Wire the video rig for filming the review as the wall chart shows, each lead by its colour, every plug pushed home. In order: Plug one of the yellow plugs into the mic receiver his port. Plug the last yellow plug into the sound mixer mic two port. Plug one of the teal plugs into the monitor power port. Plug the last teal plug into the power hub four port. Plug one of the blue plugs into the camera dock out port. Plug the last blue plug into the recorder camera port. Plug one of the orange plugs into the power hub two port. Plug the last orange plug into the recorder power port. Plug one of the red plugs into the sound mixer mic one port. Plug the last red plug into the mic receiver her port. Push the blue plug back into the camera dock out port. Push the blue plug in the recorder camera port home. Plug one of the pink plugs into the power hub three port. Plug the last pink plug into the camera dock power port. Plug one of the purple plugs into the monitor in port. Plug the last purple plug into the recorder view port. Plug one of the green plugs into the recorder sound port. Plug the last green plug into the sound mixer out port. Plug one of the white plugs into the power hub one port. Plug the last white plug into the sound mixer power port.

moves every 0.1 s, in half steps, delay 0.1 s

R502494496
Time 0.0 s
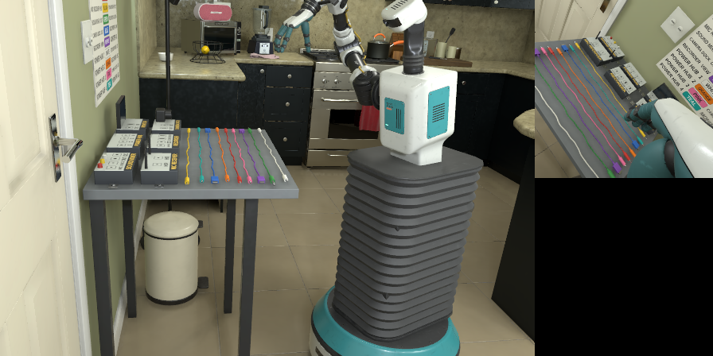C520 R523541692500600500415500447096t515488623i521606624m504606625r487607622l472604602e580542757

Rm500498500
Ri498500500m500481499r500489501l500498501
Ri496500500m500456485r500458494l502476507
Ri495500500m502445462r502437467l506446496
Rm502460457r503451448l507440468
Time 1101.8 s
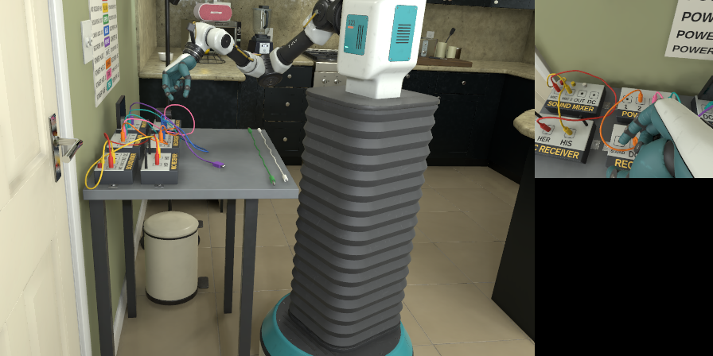C520 R432575628522581445403525497017t515524624i515569626m507543574r490541566l479539559e501562706

R510502493498492501500
R520508487494484502500
R531512481491478504500
R537516479488472504500
R542518476488468504500
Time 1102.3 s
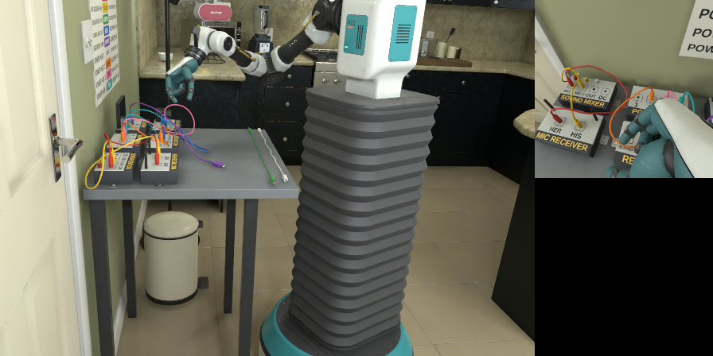C520 R436577626527579444404522485017t515524624i515569626m507543574r490541566l479539559e502561710

R545518473486464505500
R547520472486464505500
R547520472486464505500
R547522472485464504500
R547522472485462504500
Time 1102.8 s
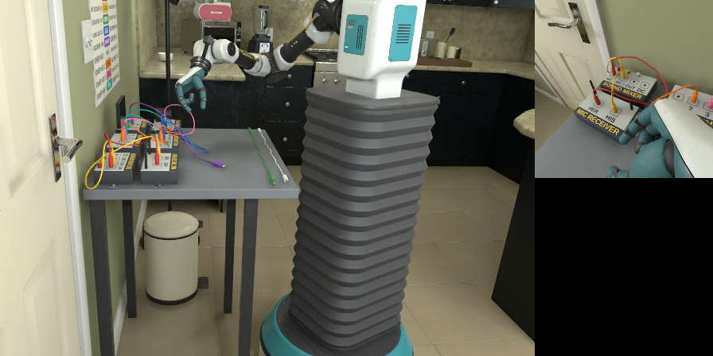C520 R447582620541574446412515455017t515524624i515569626m507543574r490541566l479539559e505560714

R545520471486462505500
R545522471486462505500
R545532471486464505500
R545548473486466505500
R538570477488472504500
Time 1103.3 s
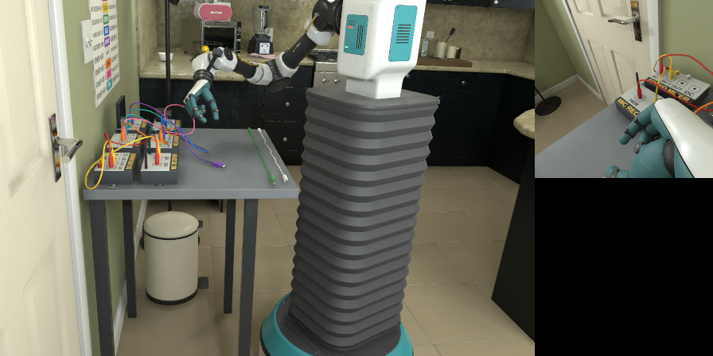C520 R459589613554570453430505428017t515524624i515569626m507543574r490541566l479539559e508567709

R528586484492480503500
R516590491496488501500
R506582495
R502568499
R502550499501500502500
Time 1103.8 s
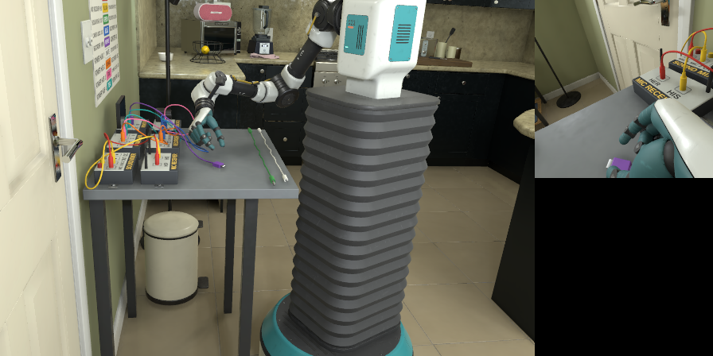C520 R464610611559568456440500420017t515524624i515569626m507543574r490541566l479539559e516578697

R502528499
hold
hold
hold
hold
R501508492
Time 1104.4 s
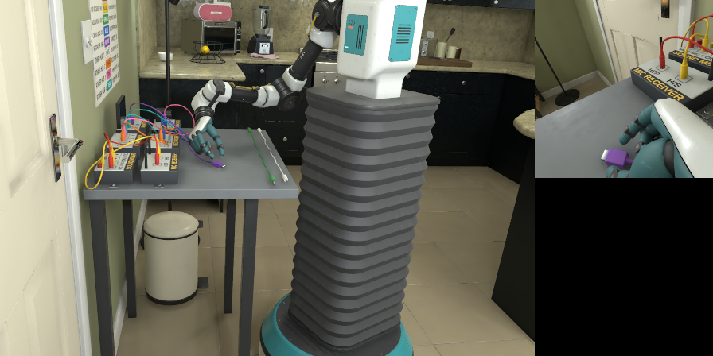C520 R464615611559568456440500420017t515524624i515569626m507543574r490541566l479539559e517581694

R502518486500502500500
R502522486
R503518490
R502514496
R502512499
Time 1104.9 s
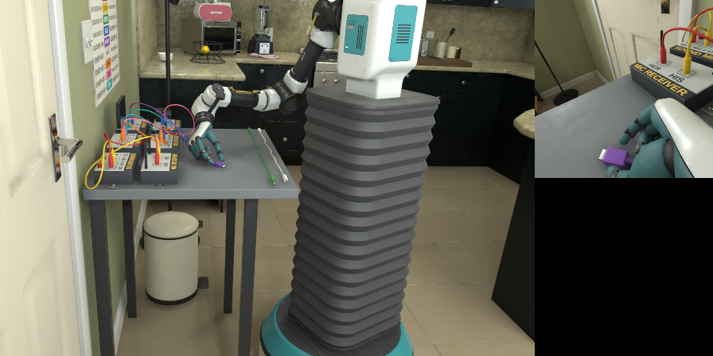C520 R464620608558568456440500420017t515524624i515569626m507543574r490541566l479539559e519583691

R503510500
R502508499
hold
hold
R503502500t499500500
Rt498500500
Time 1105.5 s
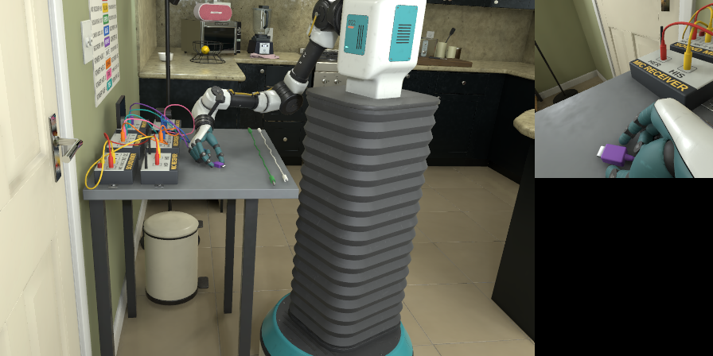C520 R464622609558568455440499420017t516524624i515569626m507543574r490541566l479539559e519583689

hold
Rt499504500i500494500
hold
Rt499505500i500494500
Rt499504500i500493500
Rt499504500i500493500
Rt499504500
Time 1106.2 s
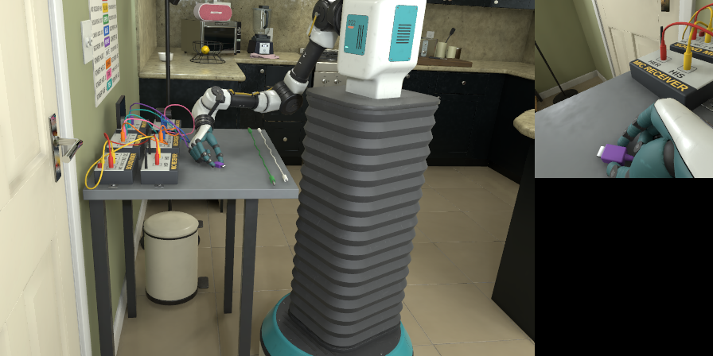C520 R464622608558568455440499420010t516529624i516564626m507543574r490541566l479539559e519583690

Rt500512497i502485495m500500499r500500499l500500499
R503504500t502525491i505472488m500500497r500500497l500500497
Rt503535485i507464482
Rm500500497r500500497l501500497
Rm500500497r500500497
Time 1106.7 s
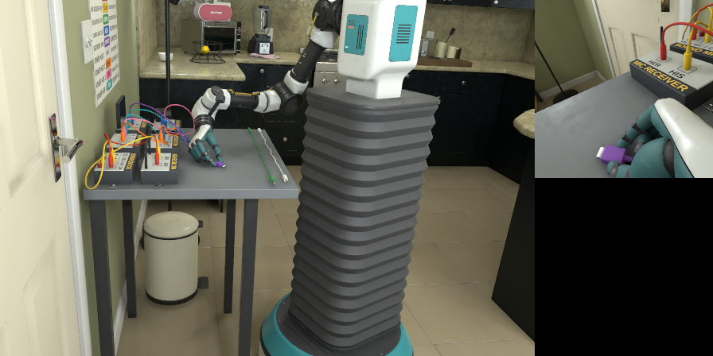C520 R464622608558568455440499420007t516530625i515560626m507543572r490541563l479539557e519583689

Rm500500497l501501498
R503500500m500500497r500500497l500501498
R503498500
R503492500m500500497r500501497l500500498
R503488500
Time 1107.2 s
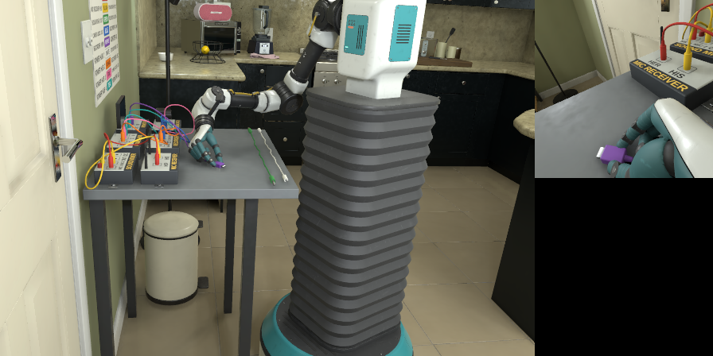C520 R464622608558568455440499420006t516531625i515560626m507544568r490541559l479540554e519583690

R502482499t502527490i506472488m500500497r500501498l500501498
R502480499t501519494i504479492m500500497r500501498l500501498
R502482499t500517495i503481493
Rm500501498r500501499l500501499
hold
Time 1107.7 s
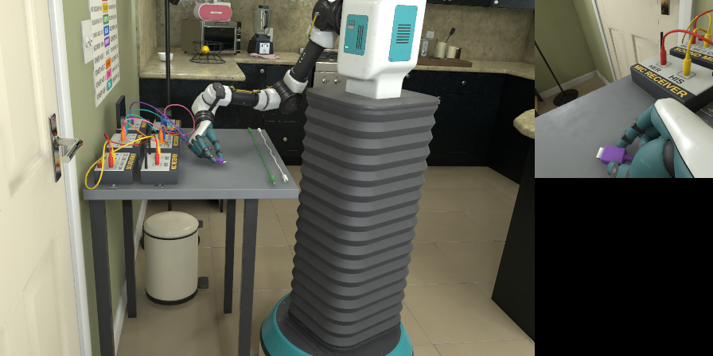C520 R464618609558568456439500420007t515530625i515560626m507544563r490542556l478541551e519582691

hold
R498472504503502500500
R491448512505502504500
R486426521509504506500
R481420527513506508500t502520494i504479493
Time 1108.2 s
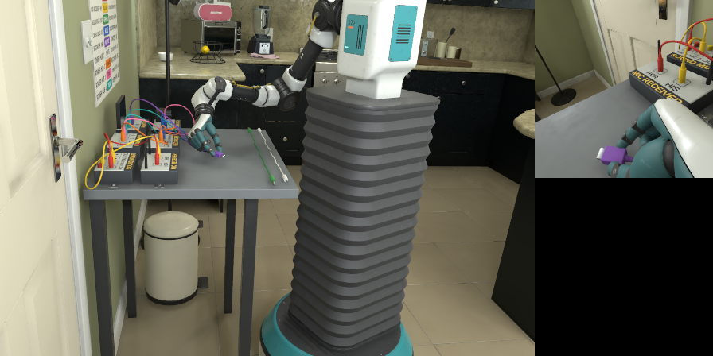C520 R463612610557570457439501421008t515530625i515560626m507545563r490543556l478542550e517581694

R471418537518508511500
R462422546525510516500t502523492i504476490
R457432553529512518500t503526490i503473488
R455438554532514519500t504529489i502471486
R455446554533516520500t506533487i503468484
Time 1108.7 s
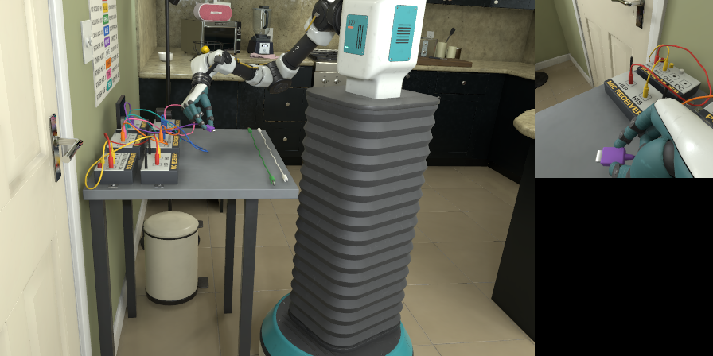C520 R453594622544584467431508428007t513530625i518559627m507545563r490543556l478542550e509568707

R454450552533516520500t506530489i504471487
R457456553533514520500t507533487i505469485
R460462553534514519500t507536484i506466482
R463472553534514519500t506529489i505473488r499501500
R466480551533514520500t505530489i505472487
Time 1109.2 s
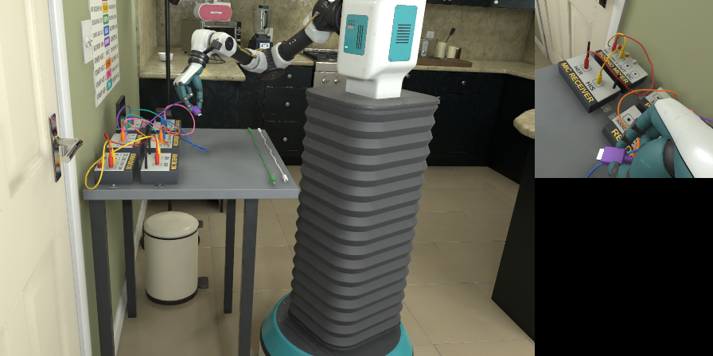C520 R442584637526596488421514441007t515530625i516559627m507545562r490543556l478542550e502557713

R470488550532514519500t505532487i506469485
R472492549532514519500t504536484i507466482
R472494549533512520500
R473496551533512520500
R475498549534514519500t504535485
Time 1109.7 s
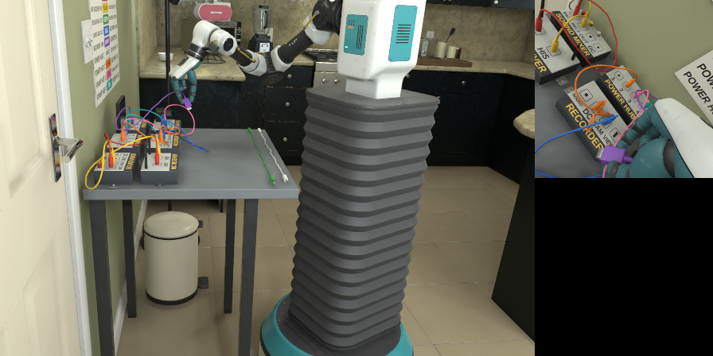C520 R433582651509599513412514454007t516530625i516559626m507545562r490543556l478542550e502560710

R475498549532514519500
R472498546533514520500
R471500542533512520500t503532487i506469485
R473502528532514519500t503534486i506468484
R475504514530512517500t504535485i507466483
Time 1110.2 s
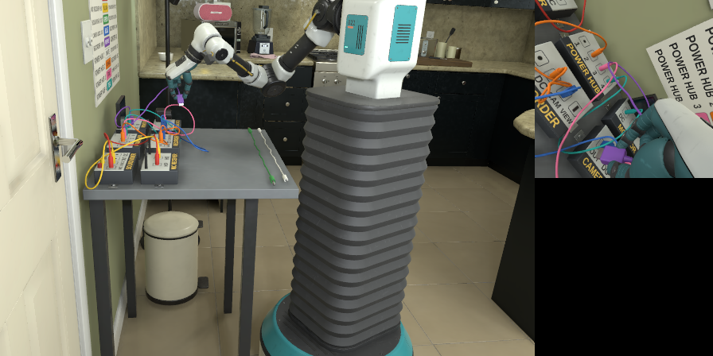C520 R425582663496592538406509468007t516530625i516559626m507545562r490543556l478542550e504570699

R476508498529512515500
R476510485528512517500t504535485i507466482
R476512475528512517500
R476512468528510517500
R477516460524508515500
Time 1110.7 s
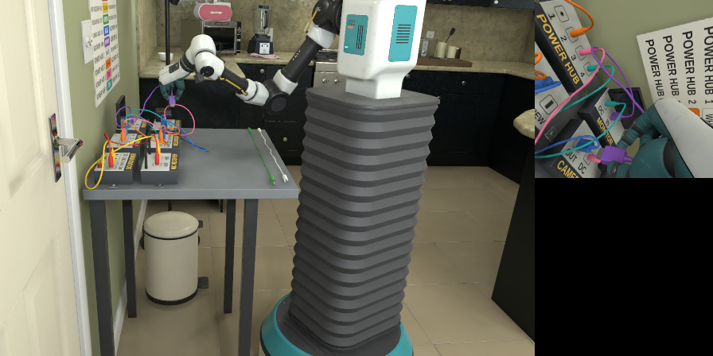C520 R419584663490580559402502481007t516530625i516559626m507545562r490543556l478542550e507581676

R481522452520508513500t503536485i507465482
R489528446514504509500
R495528446508502504500t502529489i506471487
R498532454t501521494i504479492m500501499r500500499
R501534464t501519494i504481493
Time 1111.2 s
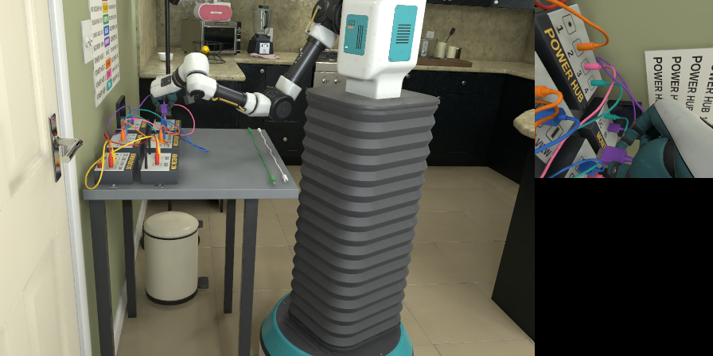C520 R415590651488571569401498485007t516530625i516559627m507545562r490543556l478542550e510583655

R502538476
R502536483m500500501
R502538489
R502534493
R502520496
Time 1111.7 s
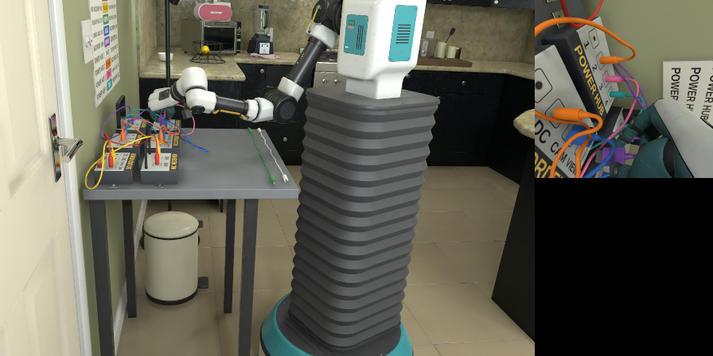C520 R414600646488571569401498485008t513530625i519559627m507546563r490543555l478542550e513584651

R503506498
hold
hold
hold
hold
hold
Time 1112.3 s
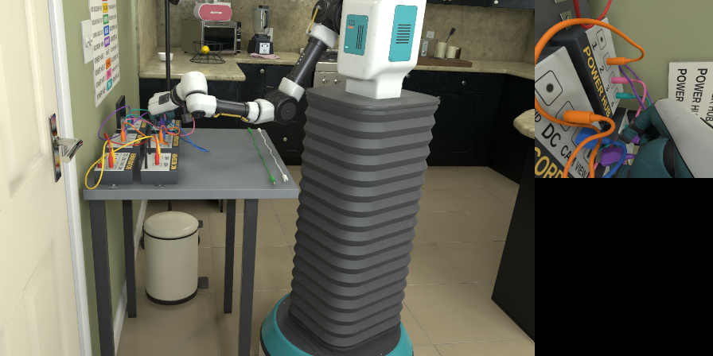C520 R414602646488572569401498485008t513530625i519559627m507546563r490543555l478542550e513584651

R506494501
hold
R503496500
hold
R502496499
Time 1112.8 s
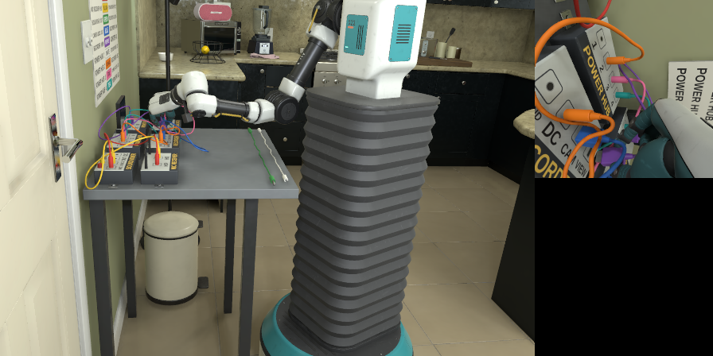C520 R415602646488572569401498485008t513530625i519559627m507546563r490543555l478542550e513584651

hold
R503496500498502504500
R503498500498504507500
R503498500497506510500
R503498500497506510500
R503498500497504510500
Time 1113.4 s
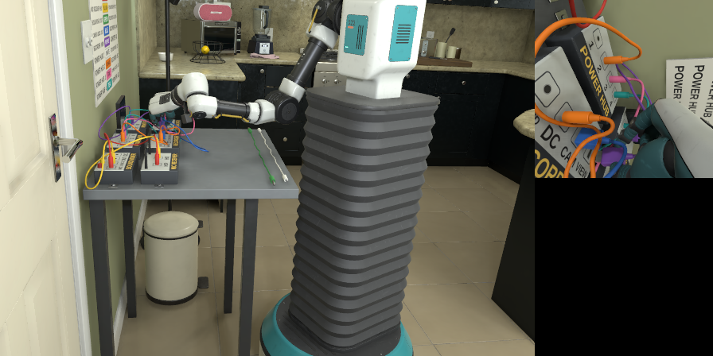C520 R414602646487572568401494487008t513530625i519559627m507546563r490543555l478542550e514585651

R503498500496504508500
R503498500496506508500
R503498500496506508500
R503498500497504510500
R503498500497504510500
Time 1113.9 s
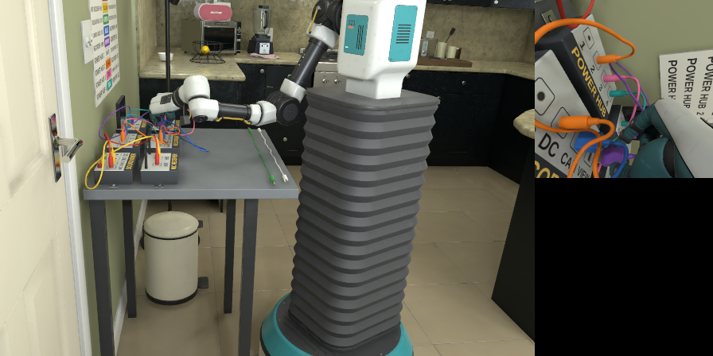C520 R414603646485573566401486492008t513530625i519559627m507546563r490543555l478542550e515585651

R504498502497506510500
R504498502496506508500
hold
R502496499
hold
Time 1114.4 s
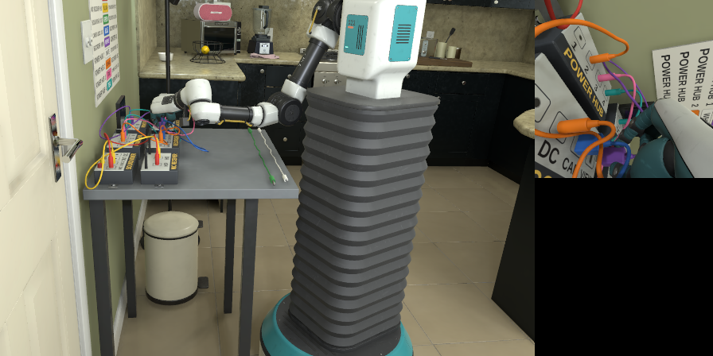C520 R414603646482574565402479497008t513530625i519559627m507546563r490543555l478542550e516586652

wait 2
R503498500500502500500
R503500500500504500500
hold
R503500498500504500500
R502500499501504502500
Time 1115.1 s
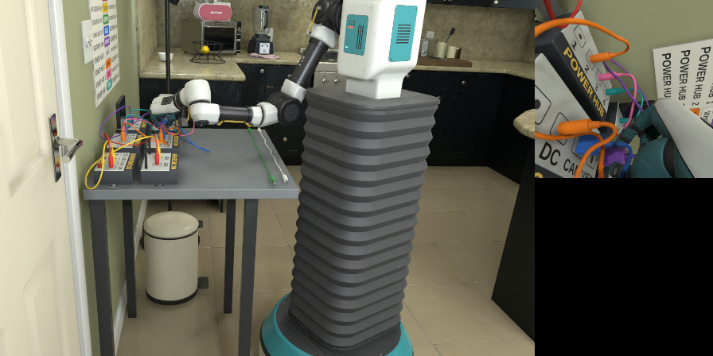C520 R414604647483574565402480498008t513530625i519559627m507546563r490543555l478542550e516586652

R502500499501506502500
R502500499
R502502499500504500500
R502504499
R503504500
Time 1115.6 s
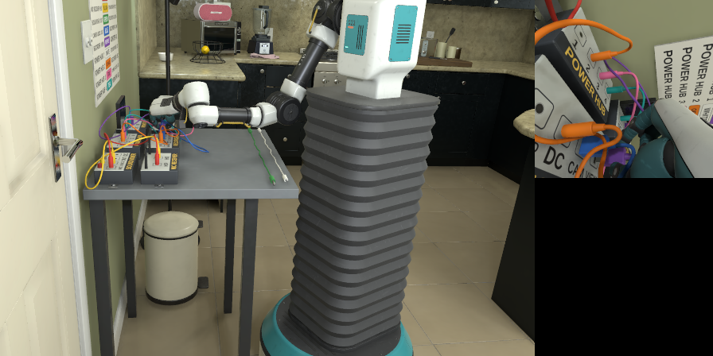C520 R414605646486574566402479502008t513530625i519559627m507546563r490543555l478542550e515585650

R504504499
R506506501
Rt504520494i500478492
Rt505523493i501475490
R503502500t505526491i502472488
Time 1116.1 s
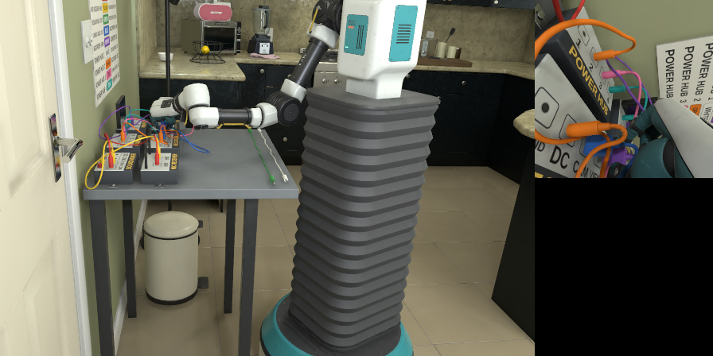C520 R415606646485573566402479502008t512530625i517560627m507546563r490543555l478542550e516585650

Rt506530489i506469486
Rt507533487i507466484
Rt507536485i506464481
hold
Ri507464481
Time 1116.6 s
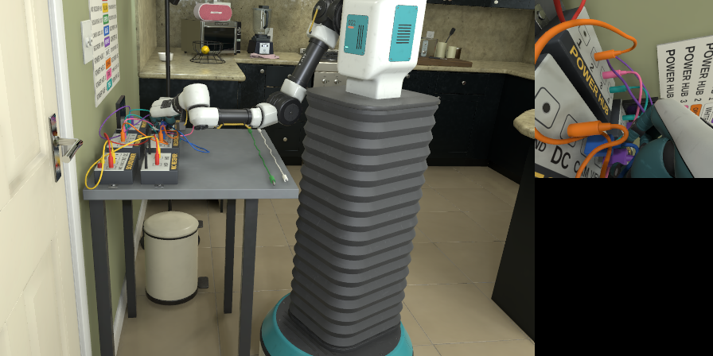C520 R415606646486574566402479502007t511531625i516559627m507546563r490543555l478542550e516585650

R500500500
hold
R503500500
R508504501
R511508502
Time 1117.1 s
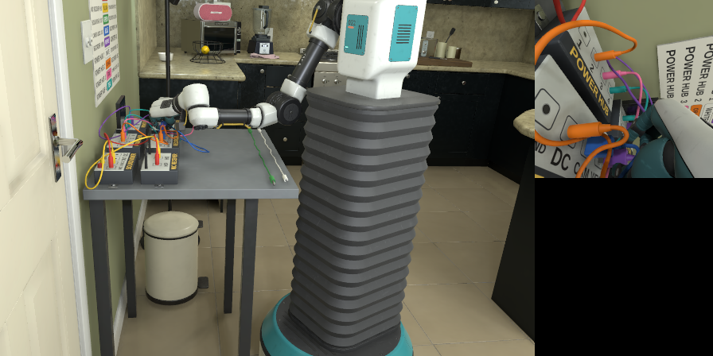C520 R414606646486574566402479502007t510531625i516559627m507546563r490543555l478542550e515585650

R511512502
R511516502
R510518503
R510520503
R508524504
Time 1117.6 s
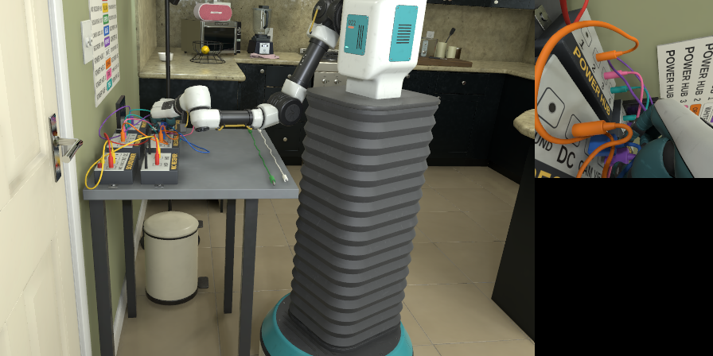C520 R415607646484573566403478502006t509532624i516561627m507546563r490543555l478542550e516585650

R511524504
hold
hold
R508516504
R505512504
R500504503
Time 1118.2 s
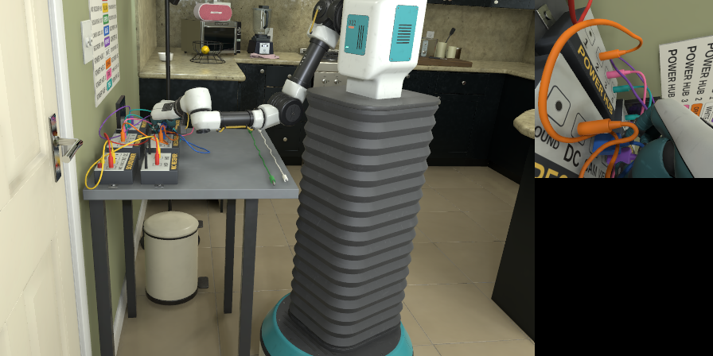C520 R415608646484573566403477502005t507533624i516561627m507546563r490543555l478542550e517586651

R494500502
R497500502
R500500503
hold
hold
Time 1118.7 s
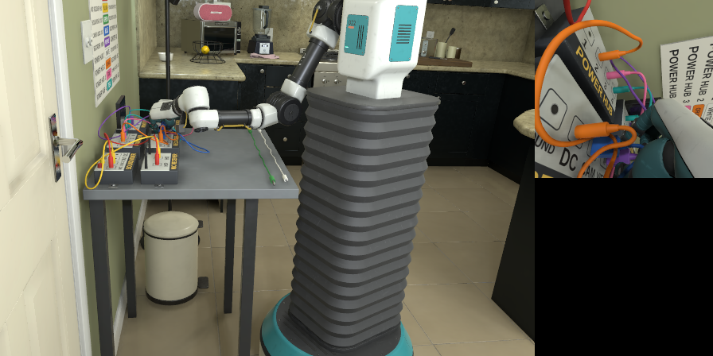C520 R414608646486574566402479502005t507533624i516560627m507546563r490543555l478542550e515585650

R501500502t512537483i507459478
Rt512539482i508457476
Rt513539481i508457475
Rt513539481
hold
hold
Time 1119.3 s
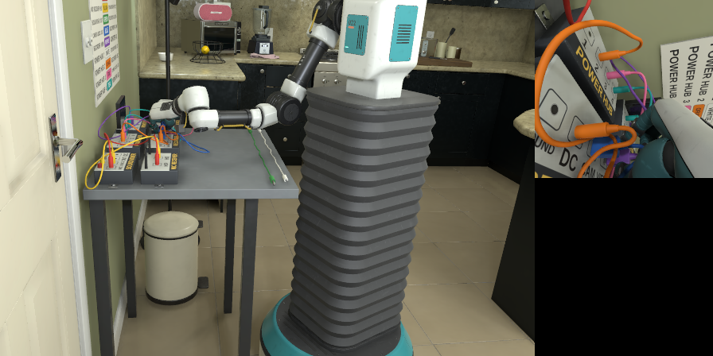C520 R414608646486574566402479502005t506533624i516560627m507546563r490543555l478542550e515585650

R503504500
R504508502
R506512501
R506514501
R506514501
hold
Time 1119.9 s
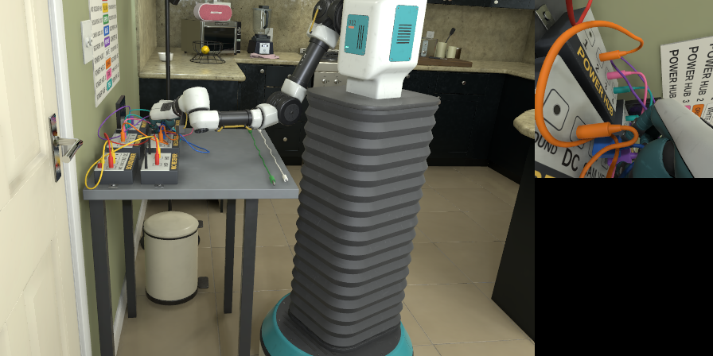C520 R415608646485573566402478502004t505534623i516561627m507546563r490543555l478542550e516585650

hold
R507514502
R507516502
R507518502
R510520503
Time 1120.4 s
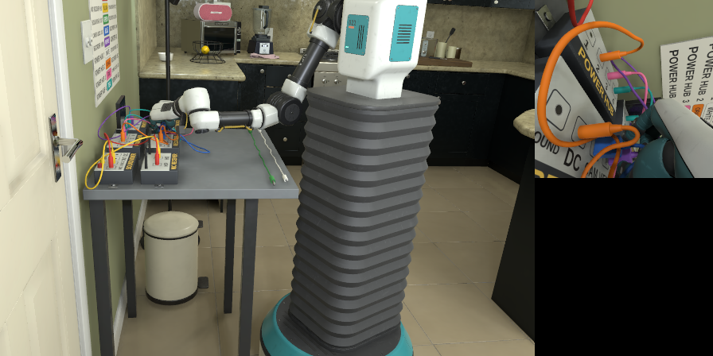C520 R415608646485573566403478502004t505535623i516562627m507546562r490543555l478542550e516585650

hold
hold
hold
R509518506
R509522506
R512524506
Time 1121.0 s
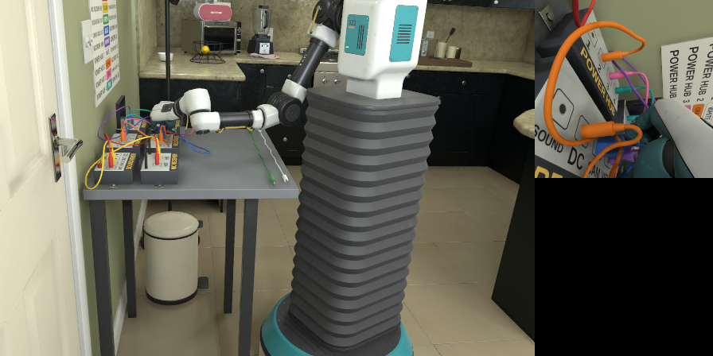C520 R415609645484573566403477502002t504538622i516564627m507546562r490543555l478542550e516585650

R512524506
R512524506
hold
hold
hold
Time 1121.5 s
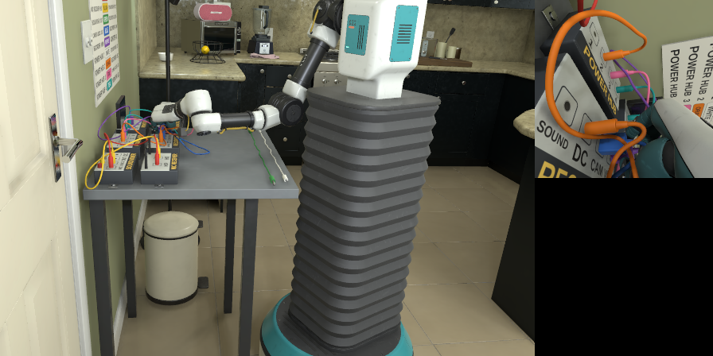C520 R416610645484573566403477502001t504540621i516566628m507546562r490543555l478542550e517586650

R506516505
R505510504
R504504502
R503502500
R503502500
R504502499
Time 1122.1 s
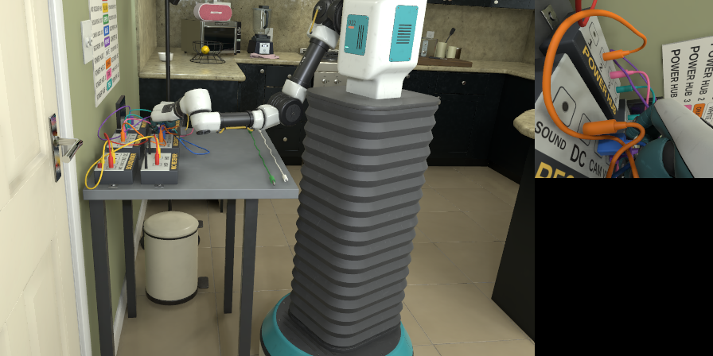C520 R415609645485574566402478502002t505539622i516565628m507546562r490543555l478542550e517586650

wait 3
R503500500
hold
hold
R504500499
hold
hold
Rt513529486i507457479m500499501r500500501l500500501
Rt511513495i504472489m500500502r500497503l501498503
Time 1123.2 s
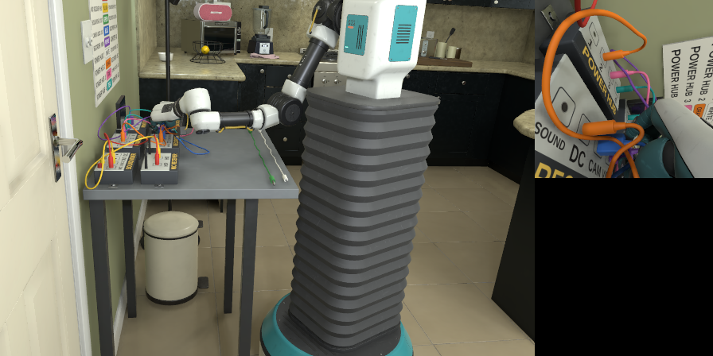C520 R415609645485574566402479502002t506539622i516565628m507546562r490543555l478542550e517585650

Rt509493501i500495496m500497507r501497506l501497505
R504502499t508487502i496504498m499498511r500498509l501498507
Rt507486502i491512499m499498510
Ri494512500m500501509l500500503
Rt500497501m500501506l500500502
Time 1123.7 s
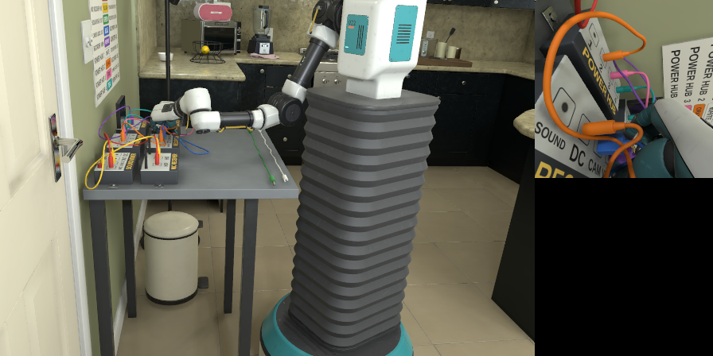C520 R416609645485574566402479502012t515527624i517566625m506542571r490540565l479539558e517586650

Ri499501500m500502505r500500501
Ri501498501m500502504
Rm500502503
R499494498
R497484502m500501501
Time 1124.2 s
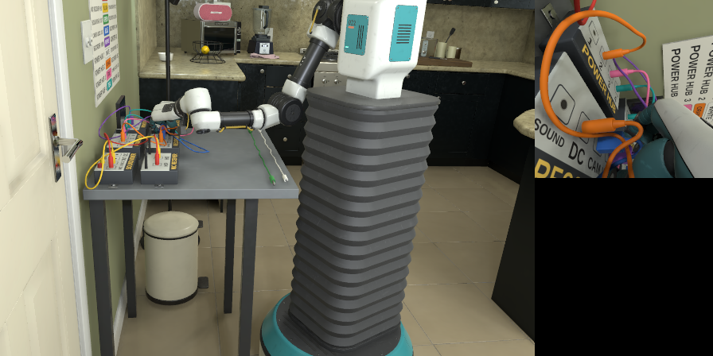C520 R416609646486574566402479502018t515524625i515570626m506544577r490540566l478539560e517586650

R492472506i500499500
R490468507m500501500
R492472506m500500499
R497484502m500500498
hold
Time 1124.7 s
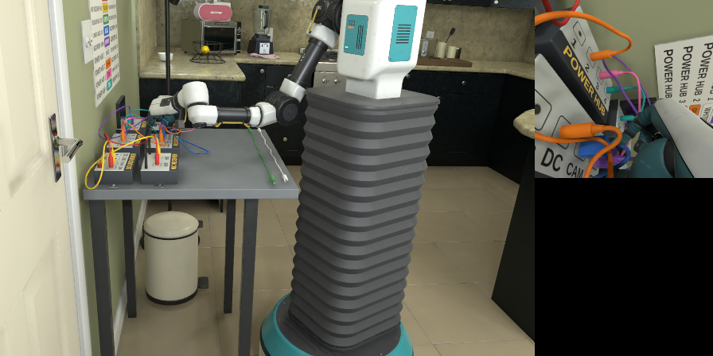C520 R414604647486574566402479502018t515524625i515569626m506545577r490540566l478539560e515585651

Rm500499498
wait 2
R503496500
R504494502
R505494504
R506494505
